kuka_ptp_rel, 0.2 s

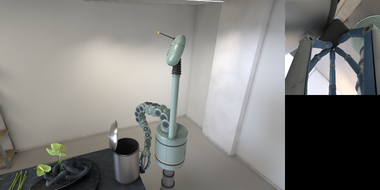R joints 9 32 6 31 133 12 -13, 226 116 845, -4 46 -89, -87 -45 -19, 10, tips 0 -11 191, 29 -9 181, 7 9 191, -7 9 191, -10 -3 191. Torso joints 412. Camera -286 1285 2181, 38 -84 -38, -91 -41 -1

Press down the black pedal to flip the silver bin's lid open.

PTP_REL {A1 -0.03, A2 0.01, A3 -0.05, A4 0.00, A5 0.07, A6 0.02, A7 0.05}
